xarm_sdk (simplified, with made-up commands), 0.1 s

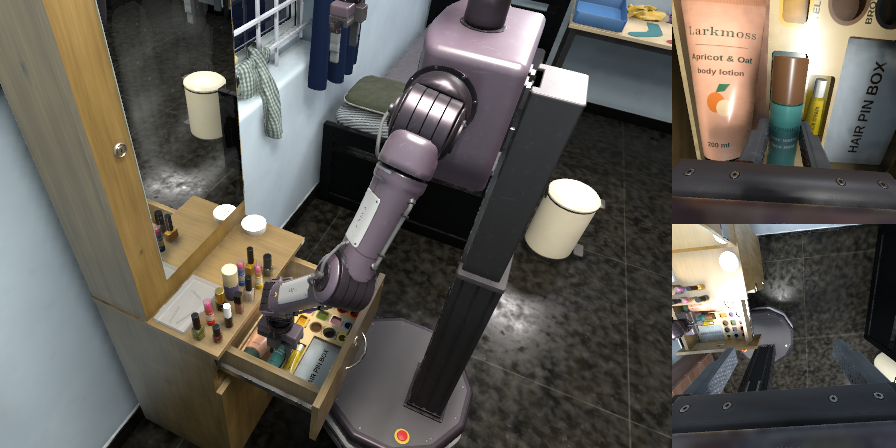R 391 -209 1242, 0 0 -100, 0 -100 0, 110. L 304 276 600, 0 1 -100, -100 -1 0, 33. Base. Camera -35 886 1730, 25 -69 -68, -91 -41 8
right.set_servo_cartesian([391.4, -208.6, 1241.6, -180.0, 0.1, 0.0])
right.set_gripper_position(850)
left.set_servo_cartesian([304.2, 276.0, 600.4, 179.8, 0.3, -89.4])
left.set_gripper_position(256)
base.move(0.0, 0.0, 0.0)

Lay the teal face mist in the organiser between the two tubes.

right.set_servo_cartesian([391.6, -208.7, 1241.5, -180.0, 0.1, 0.0])
left.set_servo_cartesian([304.5, 275.2, 594.7, 179.9, 0.3, -89.3])
left.set_gripper_position(226)
base.move(0.1, 0.0, 0.0)
